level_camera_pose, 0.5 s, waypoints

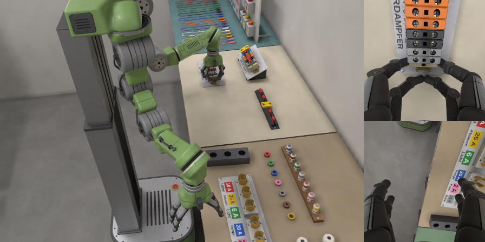R -20 915 613, 0 100 0, 95 0 30, 126, tips 18 -74 147, 18 74 147, -18 74 147, -18 -74 147. L 96 1024 1524, 1 100 3, 99 -1 11, 49, tips 19 31 144, 18 -34 145, -18 -7 141, -18 7 141. Base. Camera 1057, -5 65 76, 100 7 0
R495729403500600500595500530126t500500500i500500500m500500500r500500500 L524756631501600503599499511049t500500500i500500500m500500500r500500500 B500500500

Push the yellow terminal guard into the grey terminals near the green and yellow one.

L534743620502600499599498511081t500519502i500483501m500464506r500536506
